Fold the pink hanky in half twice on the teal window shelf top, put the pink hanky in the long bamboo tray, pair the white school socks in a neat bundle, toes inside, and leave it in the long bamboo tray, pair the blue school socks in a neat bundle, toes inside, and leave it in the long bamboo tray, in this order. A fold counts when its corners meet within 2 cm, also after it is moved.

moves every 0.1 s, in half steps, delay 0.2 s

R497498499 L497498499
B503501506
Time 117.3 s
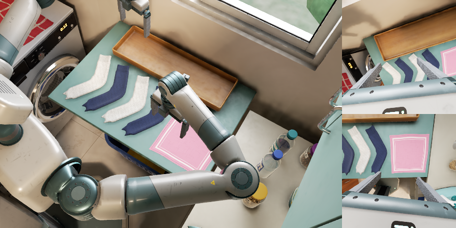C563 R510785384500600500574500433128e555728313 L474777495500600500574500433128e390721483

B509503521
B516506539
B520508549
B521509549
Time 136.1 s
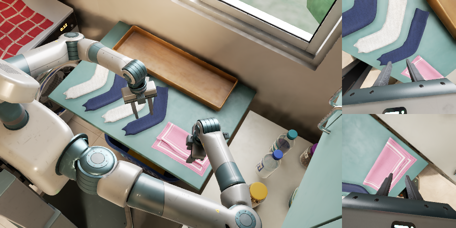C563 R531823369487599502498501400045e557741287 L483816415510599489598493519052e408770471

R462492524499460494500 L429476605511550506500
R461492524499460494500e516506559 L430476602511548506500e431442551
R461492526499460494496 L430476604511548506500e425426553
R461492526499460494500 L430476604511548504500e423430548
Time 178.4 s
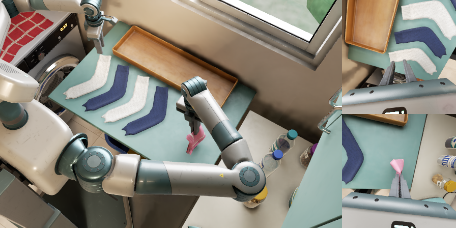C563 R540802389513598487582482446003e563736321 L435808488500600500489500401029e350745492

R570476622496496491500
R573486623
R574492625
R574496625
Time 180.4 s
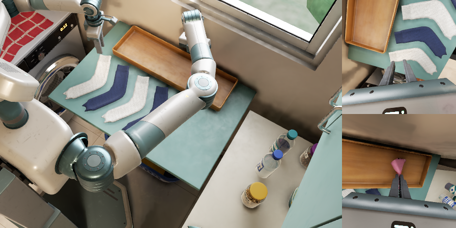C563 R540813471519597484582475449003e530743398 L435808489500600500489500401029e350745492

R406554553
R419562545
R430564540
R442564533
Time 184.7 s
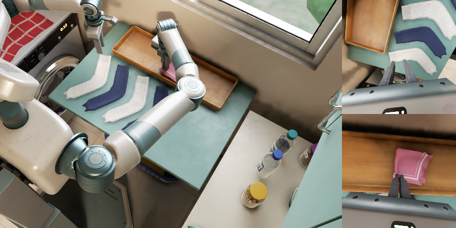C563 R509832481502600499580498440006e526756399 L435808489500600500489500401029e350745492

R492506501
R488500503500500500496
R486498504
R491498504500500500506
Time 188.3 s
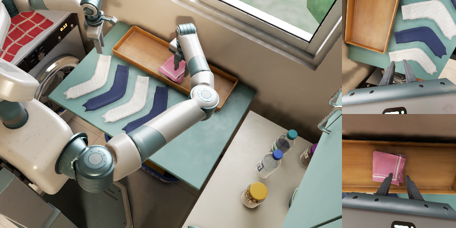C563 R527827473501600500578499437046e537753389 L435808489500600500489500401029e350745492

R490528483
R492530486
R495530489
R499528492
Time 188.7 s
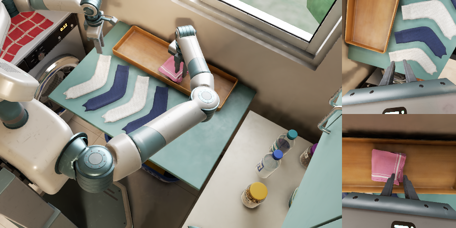C563 R527829472501600499578499437030e538754388 L435808489500600500489500401029e350745492

R504518494
R510508493
R516502491
R517498488
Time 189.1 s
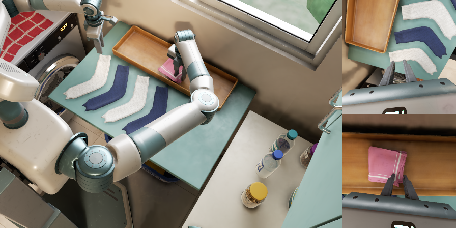C563 R526834471501600499578499437030e538757387 L435808489500600500489500401029e350745492

R518498487
R517498488
R513498490
hold
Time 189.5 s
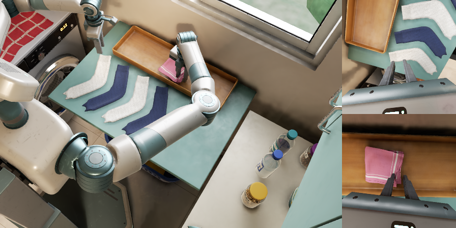C563 R529835469501600499578499437030e539757385 L435808489500600500489500401029e350745492

hold
hold
hold
R502498504
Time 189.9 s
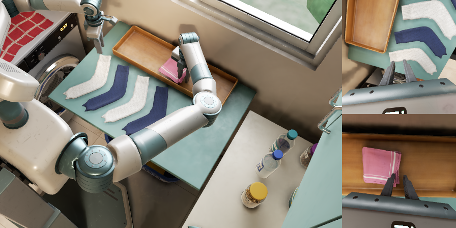C563 R530835469501600499578499437030e540757384 L435808489500600500489500401029e350745492

R504498509500500500497
R507498515
R505498515502500499493
R501500513
R495502509502500499493
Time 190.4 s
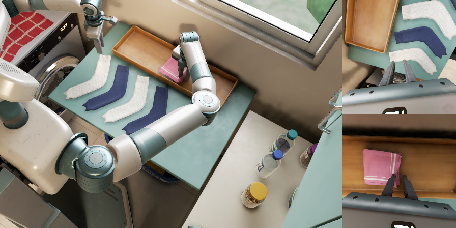C563 R531835471500600499578499437020e538757386 L435808489500600500489500401029e350745492

R492502506500500500500
R492500506500500500494
R490498507
R490498507500500500504
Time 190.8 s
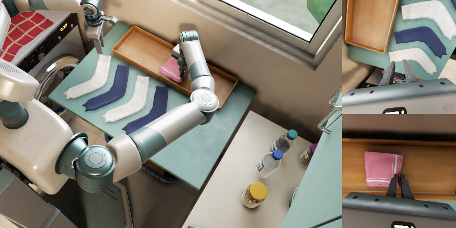C563 R531835472501600500578499437004e537757387 L435808489500600500489500401029e350745492

hold
hold
hold
R497498499500500500495
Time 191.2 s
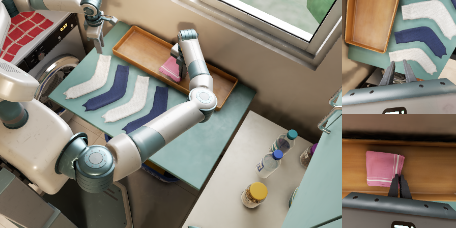C563 R529835473501600500578499437007e536757389 L435808489500600500489500401029e350745492

hold
hold
hold
hold
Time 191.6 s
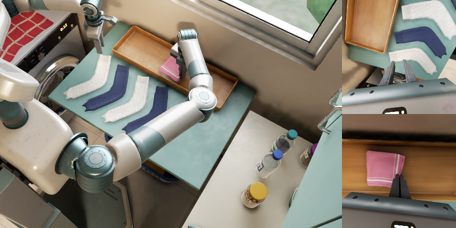C563 R529835473501600499578499437003e536757389 L435808489500600500489500401029e350745492

hold
R497488499
R496478500
R494470501
R492466501
R491466504
R491468504
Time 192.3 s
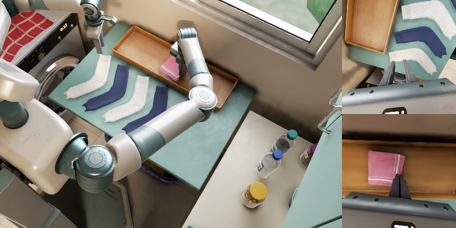C563 R529833474501600500578499437002e536756389 L435808489500600500489500401029e350745492

R493476503
hold
hold
hold
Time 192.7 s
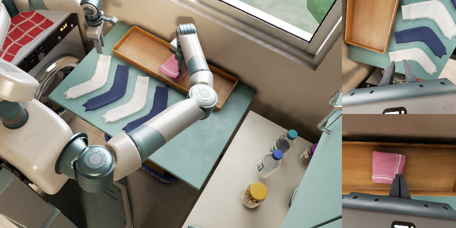C563 R528828475501600499578499437002e536753390 L435808489500600500489500401029e350745492

hold
R495512494500504500500
R489526490500508500500
R489540490
R494542492
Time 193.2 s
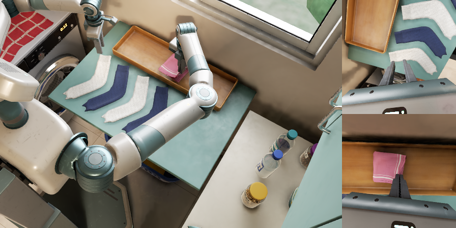C563 R527828475501600499578499437002e536753390 L435808489500600500489500401029e350745492

R497532493
hold
hold
hold
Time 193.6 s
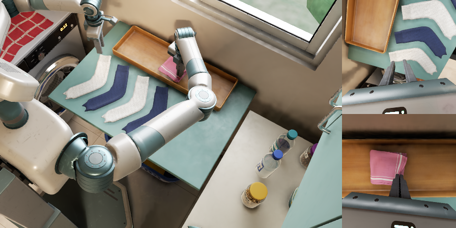C563 R526834474500600499576499435002e536756390 L435808489500600500489500401029e350745492

hold
hold
R501498497500500500510
R503498497
R504498494
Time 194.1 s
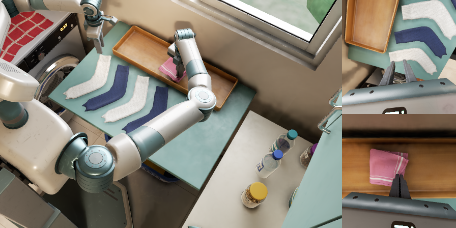C563 R526835474500600499576499435003e536757389 L435808489500600500489500401029e350745492

R507496490502500499509
R510496489
R513496485500500500504
R517496484500500500500
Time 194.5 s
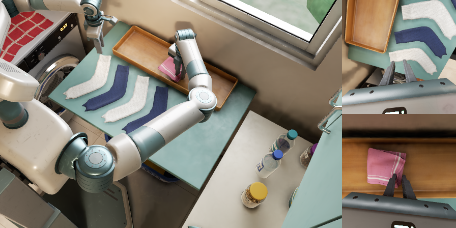C563 R527835473501600500576499435022e536757389 L435808489500600500489500401029e350745492

R517496484
R513494485
R509492487500500500503
R507484490
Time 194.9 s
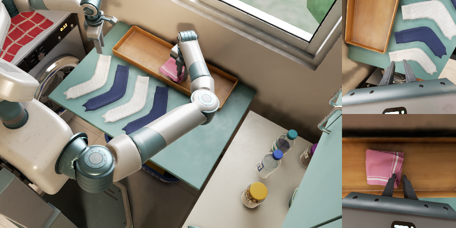C563 R529835471501600500576499435026e538757387 L435808489500600500489500401029e350745492

R504476494500500500511
R500466496
R495458498500500500507
R493460499
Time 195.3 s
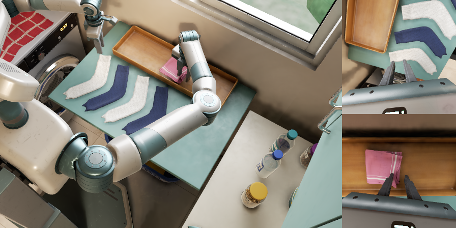C563 R531832470501600500576499435040e539756385 L435808489500600500489500401029e350745492

R492468501
R496478500
hold
hold
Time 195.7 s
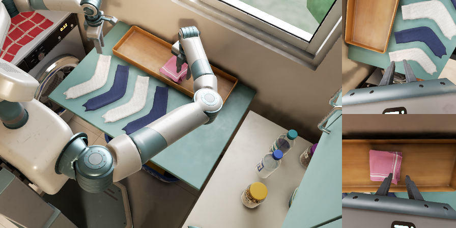C563 R530827470501600500576499435047e540752385 L435808489500600500489500401029e350745492

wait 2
R495502498500500500487
R491506500500498500474
R487510501
R487510501500498500462
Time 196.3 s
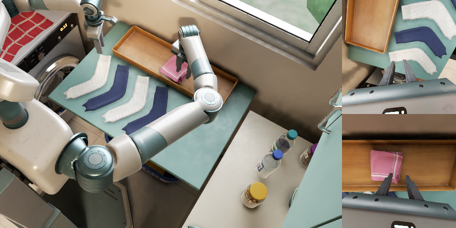C563 R529826470501600500576499435047e540752386 L435808489500600500489500401029e350745492

R487510501
R489510500500498500475
R493514499
R496516495
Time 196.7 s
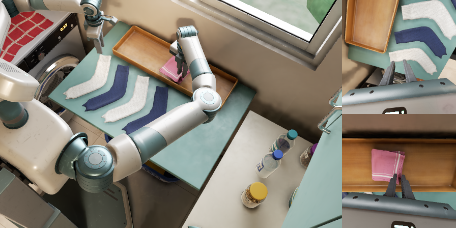C563 R528828471501600499576499435003e539753387 L435808489500600500489500401029e350745492

R500520491
R505520487
R508520483
R510520482
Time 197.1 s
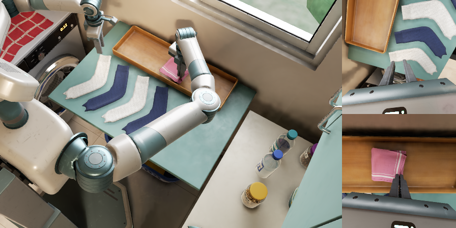C563 R527831470501600499577499436003e539755386 L435808489500600500489500401029e350745492

R509520485
R506520489
R503514492
R502508495
